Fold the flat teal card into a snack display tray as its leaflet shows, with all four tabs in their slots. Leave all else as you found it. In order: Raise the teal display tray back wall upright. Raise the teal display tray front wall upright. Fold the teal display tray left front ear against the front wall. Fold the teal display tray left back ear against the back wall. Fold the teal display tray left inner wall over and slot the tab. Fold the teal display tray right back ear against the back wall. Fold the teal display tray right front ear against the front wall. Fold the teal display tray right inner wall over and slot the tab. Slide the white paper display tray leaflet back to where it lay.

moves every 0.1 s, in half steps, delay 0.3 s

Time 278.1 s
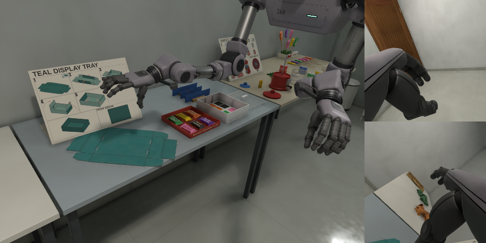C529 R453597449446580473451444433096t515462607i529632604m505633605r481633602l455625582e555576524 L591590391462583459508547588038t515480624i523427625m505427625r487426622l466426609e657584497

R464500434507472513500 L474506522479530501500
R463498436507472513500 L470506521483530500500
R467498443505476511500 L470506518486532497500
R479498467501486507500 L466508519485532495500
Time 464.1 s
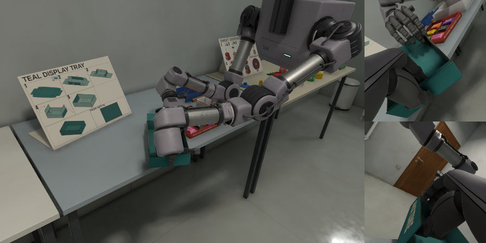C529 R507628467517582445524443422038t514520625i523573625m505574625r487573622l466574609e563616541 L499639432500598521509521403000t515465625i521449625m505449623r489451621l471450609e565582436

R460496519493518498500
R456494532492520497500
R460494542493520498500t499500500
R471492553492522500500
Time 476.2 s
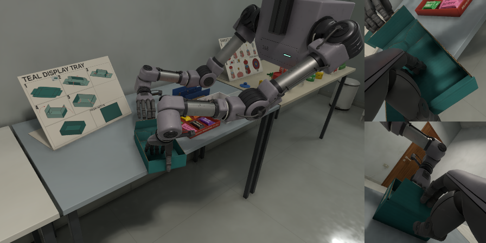C529 R475634492514577437517436425037t515521624i523573625m505573625r487573622l466574609e537608566 L492648443502600492534492406096t515513623i526394624m505393625r484394622l460398603e568593456

Ri500501501 Lm500507503
Lt500499500
Lt501498500m500508502
Lt500499500
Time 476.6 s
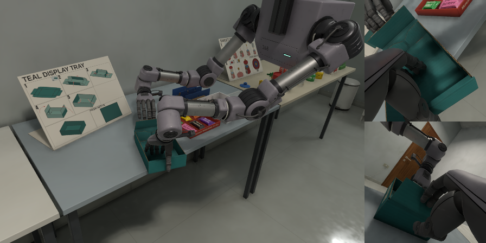C529 R475635492514577437517436425038t515521624i523574625m505573625r487573622l466574609e537608566 L492648443502600492534492406096t515513623i526394624m505393625r484394622l460398603e568593456

Lt500501500
Ri500499500 Lm500507502
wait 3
Lt500499500
Ri500500499
R502502493500496500500
R502500484501490499500 Lm500507501
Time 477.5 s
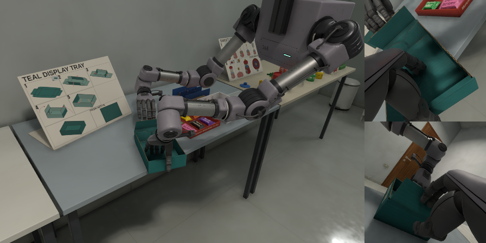C529 R475635492514577437517436425037t515521624i523573626m505573625r487573622l466574609e537608566 L492648443502600492534492406096t515513623i526394624m505394626r484394622l460398603e568593456

R505500476503488500500i500501500
R508500470504488501500
R510506470504490501500
R510514470503490500500 Lm500507502
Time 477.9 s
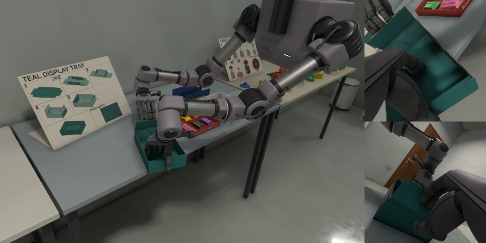C529 R475635489518577439521436426037t515521624i523572625m505573625r487573622l466574609e534606562 L492648444502600492534492406096t515512622i526394624m505394625r484394622l460398603e568593457

R512522475503490500500i500502501
R510528479504490501500
R509524483514492506500
R506518486524496510500i500499500m500501501
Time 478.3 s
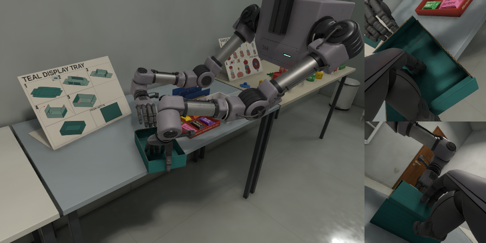C529 R477637483522579442528438426037t515521624i523573625m505573625r487573622l466574609e532604554 L492648444502600492534492406096t515512622i526394624m505394625r484394622l460398603e568593457

R506510489532500513500
R507508490532500513500
R506504492522500509500
R503502497510500504500
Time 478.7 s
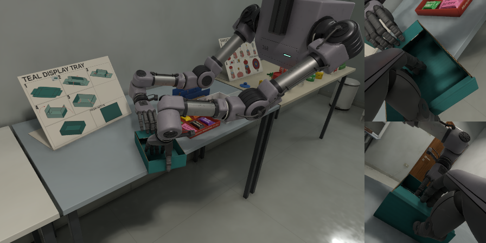C529 R478641481518588456534452419038t515521624i523574626m505574625r487573622l466574609e533603548 L492648443502600492534492406096t515512622i526394624m505394625r484394622l460398603e568593457

Rm500499500
hold
hold
hold
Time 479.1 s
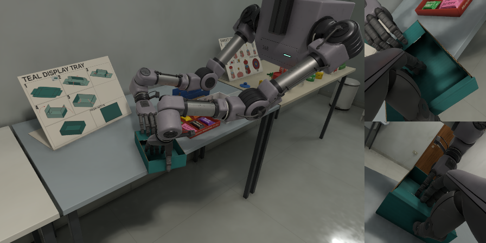C529 R478642480514593465536462415039t515520624i523574626m505574626r487573622l466574609e535604544 L492648443502600492534492406096t515512622i526394624m505394625r484394622l460398603e568593457

R503504500507500502500t500503501i500496500r500496500l501497500
R501506501513500504500t500504501i499494500r500495500l501496500
R501508501514500506500t500504500i500499500r500495500l501496500
R501508501514500506500t500507498i500496499m500498499r500496500l501495500 Lm500507502
R501508501514500506500
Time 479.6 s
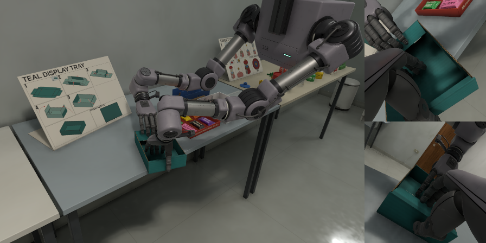C529 R478642481513594469536467413036t515522625i523572626m505574626r487570622l467572610e535604543 L492648443502600492534492406096t515512622i526394624m505393625r484394622l460398603e568593457

R501508501514500506500t500506499i499494499m500497500r500497500l501496500 Lm500507502
R501508501513500504500t500504500 Lm500507502
R503508503513500504500m500498500r500498499 Lm500507503
R503508503514500506500t500503499i500495499m500498499r500497499l500499500
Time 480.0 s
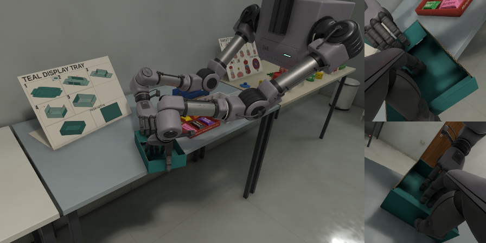C529 R478644481509597479538477410028t515527623i523570625m505571625r487567622l468567610e536603540 L492648443502600492534492406096t515512622i526394624m505393625r484394622l460398603e568593457

R501508501514500506500i500495499m500497499l500498500
R500508503514500506500t500502500m500498500r500499500 Lm500508502
R501508504514500506500t500502500
R501508504514500506500t500502500
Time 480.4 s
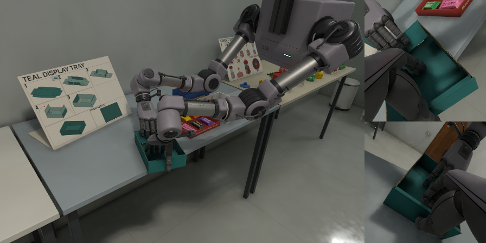C529 R477645482505599489538488408022t515530623i522566625m505568624r488565621l468565610e538603536 L492648443502600492534492406096t515512622i526394624m505393626r484394622l460398603e568593457

R503508503513500504500t500503499i500497500m500498500l500499500
R501506501508500503500t500504499i500496500
Rt500505499i500496499m500498500l500499500 Lm500508501
Rt501505499i500495499m500498500l500498500 Lm500508501
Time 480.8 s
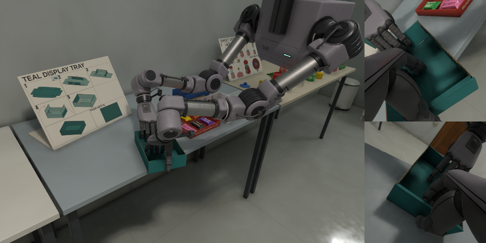C529 R477647483501600499538498408018t515533623i522565625m505567625r488564621l469563609e539602533 L492648443502600493534492406096t515512622i526394624m505394626r484394622l460398603e568593457

Rt501506499i499494499m500497500r500499500
Rt501506498i499493498m500497499
R503504503497500500500t501507498i499491498m500496499l500499500
R501504504487500496500t501509498i499491498r500499500l500499500
R498504507476500490500t501510497i499491498m500496499r500499500l500499500
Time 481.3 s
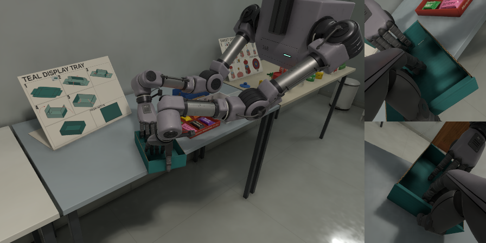C529 R477647483500600500538500408013t516536622i522564625m505565625r488564621l469561609e539602532 L492648443502600492534492406096t515512622i526394624m505393625r484394622l460398603e568593457

R500506508468500487500t501512496i499490497m500496499r500498500l500499500
R500506508466500485500t501513495i499488496m500495498l500498500
R500506508466500485500t501513495i499487496m500494498r500497499
R498504507466500485500t502514495l501496499
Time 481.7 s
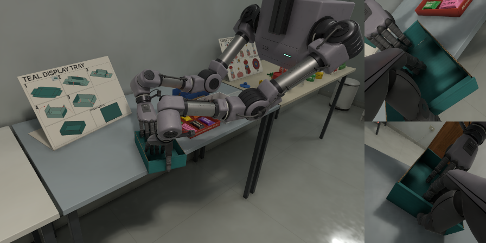C529 R477647483506599485538484409011t515537622i522563625m505564625r488564622l469561610e537603539 L492648443502600492534492406096t515512622i526394624m505394625r484394622l460398603e568593457

R500504506476502490500t502514495i499487496r500496499l501495499
hold
R504502499504502501500t502515494i499488495m500496498l501493498
R504502496517502506500t502516494
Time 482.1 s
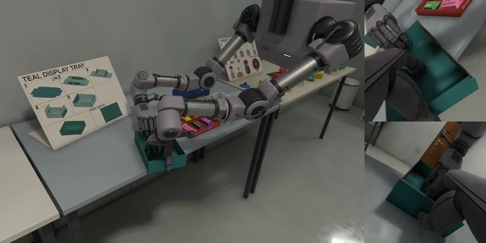C529 R477647484515592465536462415007t515539622i522560625m505561625r488562621l469563610e533603546 L492648444502600492534492406096t515512622i526394624m505394625r484394622l460398603e568593457

R504500493524502510500t502517493i499488495m500496498r500498499
R504500493527500510500t503518492i499489496m500497499r500498499l500496499
R506500492527500510500t503518492
R506500492527502510500t503519492i499489496m500497500r500499500 Lt500499500
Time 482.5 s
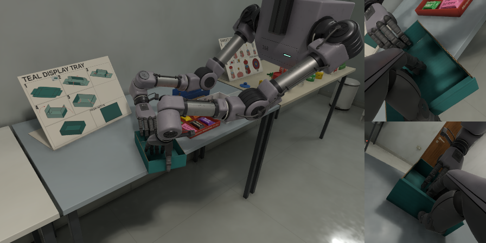C529 R477647484510596475537473411002t515541621i521557624m505559623r488560621l469560609e535603543 L492648444502600492534492406096t515512622i526394624m505394625r484394622l460398603e568593457

R506500494517502506500t503521491i499488496l500498500 Lt500498500
Rt503522490i499487495m500496499r500499500l500498500 Lt500498500m500507502
Rt503524488i499485494m500495498r500498500l500498500 Lt500498501m500507503
Rt504525488i499484494m500494498l500497499 Lt500500501
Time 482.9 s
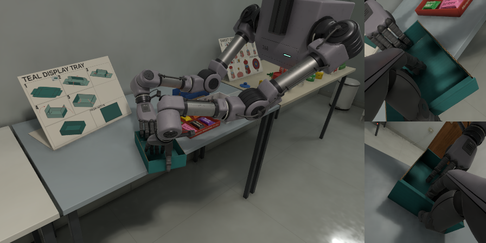C529 R477647484504600492538491408001t515541622i521557624m505558624r488559620l469559609e538603536 L492648443502600492534492406096t515511622i526394624m505394625r484394622l460398603e568593457

Rt504526487r500497499l500497499
Rt504527486i499483493m500494498r500497499l500497499 Lt500499500m500506502
Rt505528485l499498500
Lt500498500
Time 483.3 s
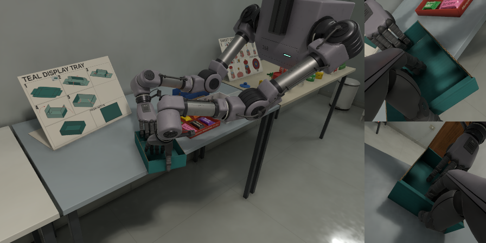C529 R477647483504600492538491408001t515541622i521556625m505557624r488558621l470558609e538603536 L492648443502600492534492406096t515511623i526394624m505394626r484394622l460398603e568593456

Lt500498500m500506501
Rl499497499
Rl499497499 Lt500498500
Rl499497499 Lt500499500
Rr500497499l499498500 L509512497
Rl499498500 L509488497m500505501
Rl499498500 L509456497
Rl499497499 L506430497500496500500t500502500m500499500
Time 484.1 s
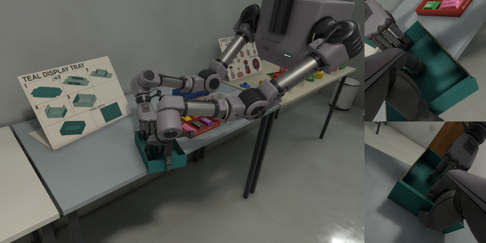C529 R477647483504600492538491408001t515541622i521556625m505557624r488558621l470558609e538603536 L492648443502600492534492406096t516508623i526394624m505394625r484394622l460398603e568593456

Rl499497499 L507424493503492503500t499504500m500496499
Rl498498500 L519442485508484509500m500495499
Rl498499500 L529466481514478514500t500502500
R490502513499496501500l498499500 L536482479517476517500
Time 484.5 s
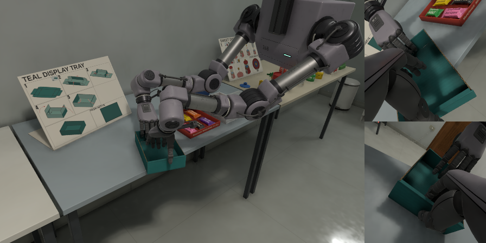C529 R477647483504600492538491408001t515541622i521557625m505557624r488557621l470557609e538603536 L494636443502600492537492407096t515510623i526394624m505397626r484394622l460398603e569594458

R477502528496492499500l498498500 L537488478517474517500
R467500540494492497500l498498500 L533492479517474517500
R464500543496492499500r500497499l498498499 L531494481518474519500
R465500539496490499500l498497499 L534492481518474519500
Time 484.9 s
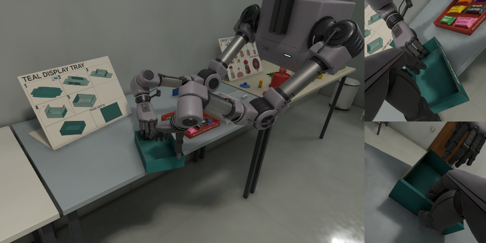C529 R475647485505599490541489409000t515542622i521557625m505557624r488557621l470557609e535601538 L500630439490599502552507415096t515513623i526394624m505394625r484394622l460398603e580604455

R467500538494490497500i499482492l497498500 L537492478517474517500
R467500538494490497500l497500500 L533494479517474517500
R467498538496490499500l497499500 L533494482518474519500
R477498525497494500500l497499500 L534494481518474519500
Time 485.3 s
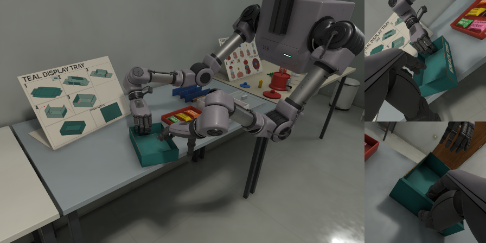C529 R468647494507599487547485413000t516542622i521557625m505557624r488557620l470556609e526595543 L507628435475596511566525429096t515512623i526394624m505394625r484394622l460398603e596613451

R491500508l497499500 L534494481515474519500
Rl497499500 L536494479515474519500
Rl497499500 L534494481517474517500
Rl497499500 L533494482517474517500
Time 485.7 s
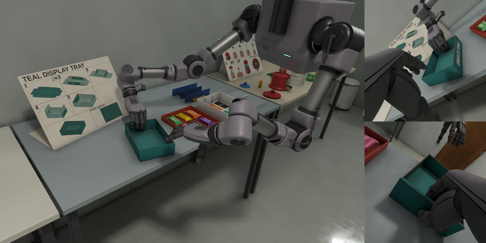C529 R463647499509598485551482416000t516542622i521558625m505557624r488557620l470557609e519589545 L513626431459590516573543447096t515512623i526394624m505394625r484394622l460398603e615619446

Rr500497499l497499500 L533492482517474520500
Rl497498500 L533494482517474520500
Rl496498500 L531494484517476517500
Rl496498500 L520496489511484512500
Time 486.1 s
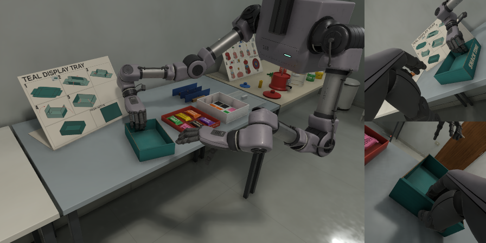C529 R463647499509598485551483415000t516542622i521558625m505557624r488557621l470557609e519589544 L520624427444581518575558468096t515512623i526394624m505394625r484394622l460398603e634620443

Rl496498500 L507498496
Rl496498500
Rl496498500 L500502500
Rl496498499
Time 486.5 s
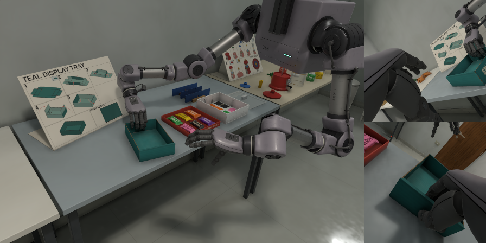C529 R463647499509598485551483415000t516542622i521558625m505557624r488557621l470557609e519589544 L525622424435574517572567482096t515512623i526394624m505394625r484394622l460398603e645619443

Rl496498499
Rt504527486l496499500
R499498499r500497499l495500500
Rl495500500
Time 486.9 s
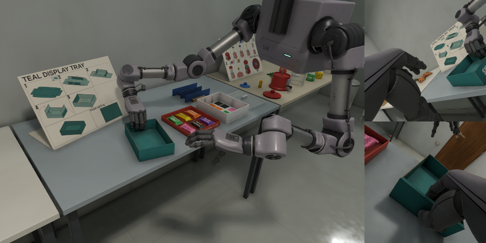C529 R463647499509598485551483415000t516542622i521558625m505557624r488556620l470557608e519589544 L525623424435574517572567482096t515512623i526394624m505394625r484394622l460398603e645619443

Rl495499500
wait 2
Rt502517492i499488495m500496498r500498499
R499498501t500503499i500498499m500499500r500499500
Rt500499500i500501500m500501500r500501500l500501500
R500496500
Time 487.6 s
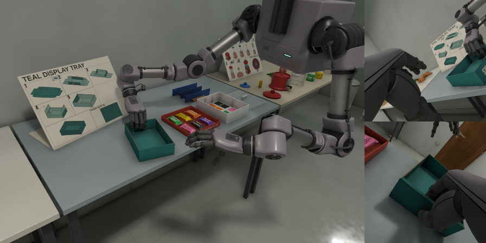C529 R463647499509598485551483415000t516542622i521558625m505557624r488557621l470558609e519589544 L525623424435575517572567482096t515512623i526394624m505394625r484394622l460398603e645619443

R500496500t500500499m500501500r500501500l500502500
R500492500499500499500t500499500i500501500m500501500r500502500l500502500
R500474500493506496500t500497500i500504500m500504500r500504500l499504500
R500454503485514493500t500489501i501508499m500508500r499508500l498508500
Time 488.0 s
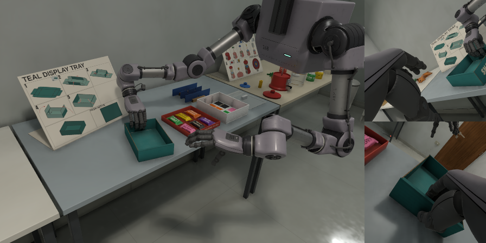C529 R463646499509599485550483415004t516540622i522560625m505559625r488558621l470558609e519589544 L525623424435574517572567482096t515512623i526394624m505394625r484394622l460398603e645619443

R501448504482516490500t499489502i501506500
R503450503480514488500i500503500m500503500r500505501l499504501
R506466489478510488500
R512484478475506488500t500498500
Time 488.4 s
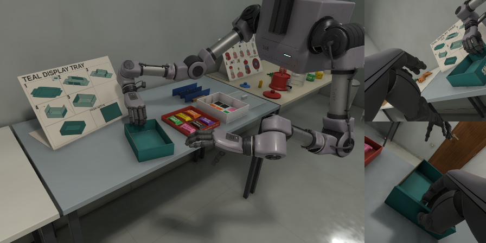C529 R463639499511597477544475414017t516533623i522566625m505565625r488564621l468565609e521593550 L525623424435574517572567482096t515512623i526394624m505394625r484394622l460398603e645619443

R510504482482502493500t500499500
R506514492 L500500500
R500516497l500501500
R500516500
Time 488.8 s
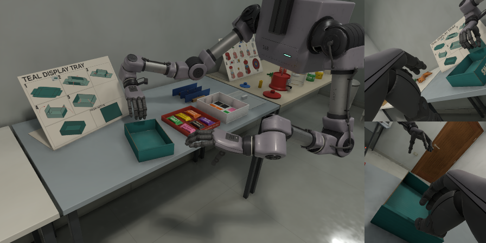C529 R465633496517591461536458417024t515527624i522567625m505566625r487567622l468567610e522595554 L525623424435575517572567482096t515512623i526394624m505394625r484394622l460398603e645619443

R500516500m500500501
R504512499t499496501
R506498497t498493502
R504484499t498492502
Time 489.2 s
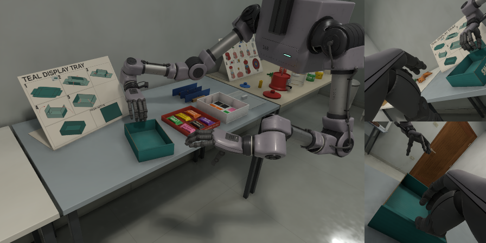C529 R464635496517590460536456417021t516531623i522567625m505566625r487567622l468568610e521594554 L524623425435574517572567482096t515512623i526394624m505394625r484394622l460398603e645619443

R501472501t498493502
R499468501t500499500
R499478501t500502500
hold
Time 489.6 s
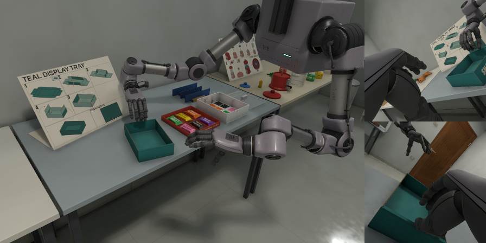C529 R465633495517590460536456417026t515525625i522567625m505566626r487567622l468568610e522595555 L525623424435575517572567482096t515512623i526394624m505394625r484394622l460398603e645619443

R501500499499500499500
hold
hold
hold
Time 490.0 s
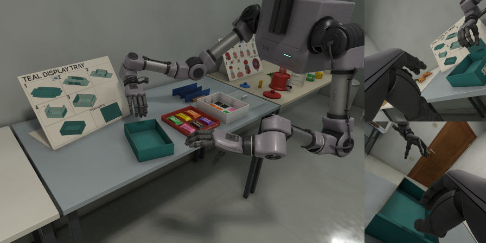C529 R465629496517590460536456417026t515526625i522567625m505566626r487567622l468568610e522595555 L525623424435575517572567482096t515512623i526394624m505394625r484394622l460398603e645619443

hold
R501496524499514493500t500498499i500503500m500503499r500503500l499502500
R503490550496526484500t500494499i501506500m500507499r499506500l499506500
R507490565496530479500t500491500i501509500m500510500r499509500l498509500
R507490562495532477500t500489500i501510500m500511500r499510500l498510500
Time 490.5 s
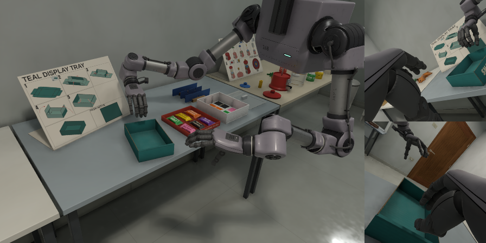C529 R465629496518590459535455417025t515526625i522567625m505567626r487567622l467568610e523596557 L525623424435574517572567482096t515512623i526394624m505394625r484394622l460398603e645619443

R507490557493532479500t500489500i501510500m500511500r499511500l498508500
R507490557495530480500t500489500i501510500m500510500r499511500l498509500
R507490560495530480500t500489500i501511500m500510500r499511500l499507500
R506490558495530480500t500489500i501511500m500510500r499510500l499507499
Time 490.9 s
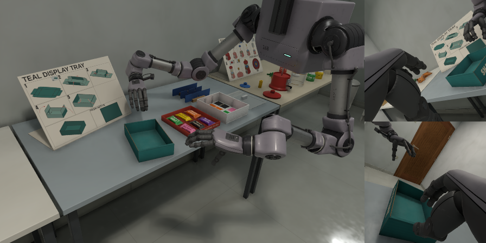C529 R466626509520585452507450414047t515516624i523578625m505579625r486578622l465579610e530602576 L525623425435574517572567482096t515512623i526394624m505394625r484394622l460398603e645619443

R503492555495530480500l499507498
R502492554495530480500m500504500
R499494551495530480500
R496496548495530480500
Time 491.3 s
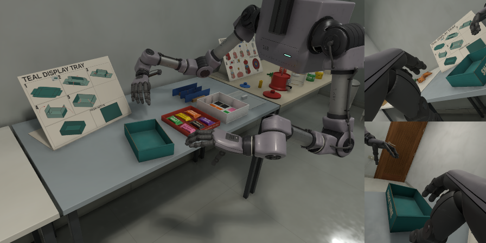C529 R468624521521580444480448417075t514502624i525592625m505592625r485592622l463589609e537602595 L525623425435574517572567482096t515512623i526394624m505394625r484394622l460398603e645619443

R493498548495530480500
R491500545495530480500
R488504545495532480500
R485504542495530480500
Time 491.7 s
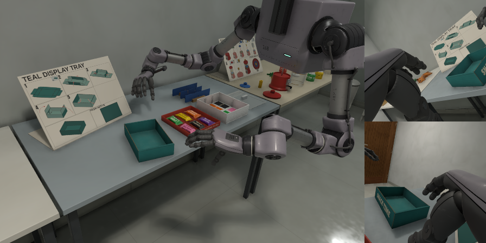C529 R467622531519575437455450426079t514500624i525594625m505594625r485594622l462593607e543597610 L525623425435574517572567482096t515512623i526394624m505394625r484394622l460398603e645619443

R481506541496530479500
R478508538496530479500
R475510535495532480500
R474510533496532482500
